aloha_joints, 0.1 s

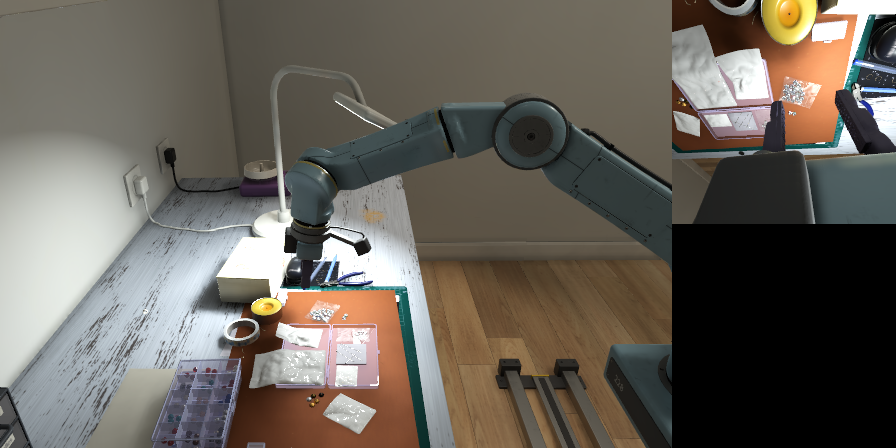R joints 16 51 9 62 -25 70 -34, 726 -133 93, 14 2 -99, 11 -99 0, 51. Torso joints 385. Camera 628 643 593, 5 -89 -45, -100 -4 -3
[0.288, 0.895, 0.165, 1.076, -0.436, 1.228, -0.594, 0.71, 0.385]

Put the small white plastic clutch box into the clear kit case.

[0.274, 1.008, 0.150, 0.845, -0.475, 1.365, -0.663, 0.71, 0.385]
